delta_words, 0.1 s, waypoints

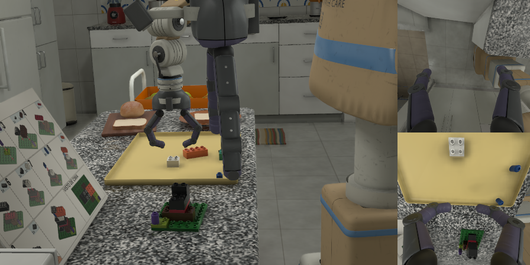R -78 389 1302, 0 100 -1, 100 0 -9, 43, tips 0 -30 130, 0 29 130. L 18 149 521, 0 100 0, -6 0 100, 126, tips 0 75 146, 0 -74 147. Base. Camera 473, -1 26 97, 100 4 0

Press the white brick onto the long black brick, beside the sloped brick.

R left 6 down 15 away 68 ccw 1t500500500i500500500 L right 0 tipaway 0 B500501500
